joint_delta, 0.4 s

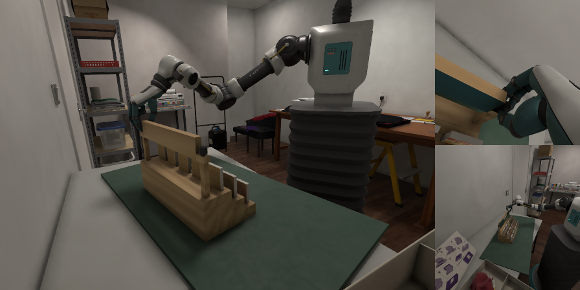R joints 19 53 95 30 -78 33, 494 -562 238, 7 -7 -100, 85 -52 9, 8, tips 15 35 123, 24 59 125, 5 57 124, -10 43 55, -22 42 51. Torso joints 438. Base. Camera 1049 -5 387, -85 -44 -29, -44 90 -4

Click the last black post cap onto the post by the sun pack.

R507506501510488499492t502527488i497485494m500487494r500500500l501499501 B500500500
